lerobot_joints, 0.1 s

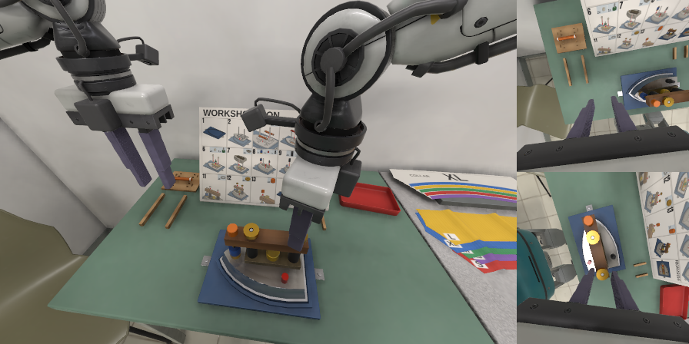R joints 154 9 -130 112 -29 61 173, 334 -42 170, 0 0 -100, 93 -37 0, 40. L joints 122 53 -92 110 -63 105 -120, 380 238 221, 0 0 -100, 0 -100 0, 40. Torso joints 263. Base. Camera 155 10 443, 77 9 -63, 12 -99 0
{"right_j1.pos": 154.3, "right_j2.pos": 9.0, "right_j3.pos": -129.7, "right_j4.pos": 111.9, "right_j5.pos": -28.9, "right_j6.pos": 60.7, "right_j7.pos": 172.7, "right_grip.pos": 31, "left_j1.pos": 122.0, "left_j2.pos": 53.4, "left_j3.pos": -92.3, "left_j4.pos": 110.2, "left_j5.pos": -63.4, "left_j6.pos": 104.9, "left_j7.pos": -120.0, "left_grip.pos": 32, "t1.pos": 263.0, "forward.pos": 0.0, "left.pos": 0.0, "turn_left.pos": 0.0}

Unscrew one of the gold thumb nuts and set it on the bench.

{"right_j1.pos": 154.6, "right_j2.pos": 7.8, "right_j3.pos": -131.0, "right_j4.pos": 112.9, "right_j5.pos": -28.3, "right_j6.pos": 58.6, "right_j7.pos": 172.2, "right_grip.pos": 31, "left_j1.pos": 122.0, "left_j2.pos": 53.5, "left_j3.pos": -92.3, "left_j4.pos": 110.3, "left_j5.pos": -63.5, "left_j6.pos": 104.9, "left_j7.pos": -120.0, "left_grip.pos": 32, "t1.pos": 263.6, "forward.pos": -0.3, "left.pos": 0.0, "turn_left.pos": 0.0}
